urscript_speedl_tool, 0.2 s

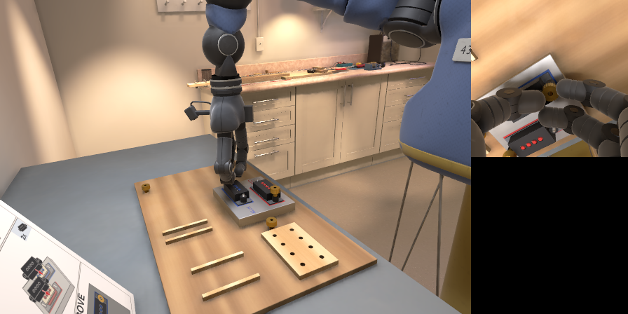R -24 263 570, -1 100 0, 20 0 98, 1, tips 0 -16 159, 15 16 161, -15 -1 154. Camera 319, -2 36 93, 100 6 0

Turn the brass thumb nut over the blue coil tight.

speedl(in_tool([0.000, -0.013, 0.000, -0.02, 0.01, 1.77]), a=5)
rq_move(255)
set_thumb([0.000, 0.000, 0.000])
set_index([0.000, 0.000, 0.000])
set_middle([0.000, 0.000, 0.000])
